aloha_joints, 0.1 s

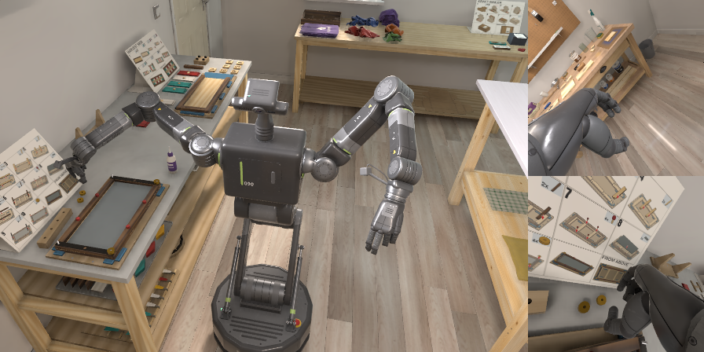R joints 71 126 -86 95 63 -75 94, 59 -772 91, 0 1 -100, -45 -89 -1, 17, tips 17 24 106, 17 70 107, 6 44 74, -10 40 66, -21 39 60. L joints 21 147 -27 120 -19 37 146, 331 393 272, 0 0 -100, -95 30 0, 46, tips 15 -16 124, 24 -77 125, 6 -77 125, -10 -40 66, -22 -39 60. Torso joints 294. Base. Camera 1157 217 1119, -77 -15 -62, -19 98 1
[0.374, 2.559, -0.465, 2.086, -0.340, 0.650, 2.554, 0.48, 0.015, -0.016, 0.124, 0.024, -0.077, 0.125, 0.006, -0.077, 0.125, -0.010, -0.040, 0.066, -0.022, -0.039, 0.060, 1.237, 2.202, -1.505, 1.659, 1.107, -1.313, 1.647, 0.18, 0.017, 0.024, 0.106, 0.017, 0.070, 0.107, 0.006, 0.044, 0.074, -0.010, 0.040, 0.066, -0.021, 0.039, 0.060, 0.294, 0.000, 0.000, 0.000]

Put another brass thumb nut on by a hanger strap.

[0.373, 2.559, -0.465, 2.085, -0.340, 0.649, 2.554, 0.48, 0.015, -0.016, 0.124, 0.024, -0.076, 0.125, 0.006, -0.077, 0.125, -0.010, -0.040, 0.066, -0.021, -0.039, 0.059, 1.248, 2.175, -1.574, 1.587, 1.106, -1.271, 1.675, 0.18, 0.017, 0.024, 0.106, 0.017, 0.070, 0.107, 0.006, 0.043, 0.074, -0.010, 0.040, 0.066, -0.021, 0.039, 0.060, 0.294, 0.000, 0.000, 0.000]
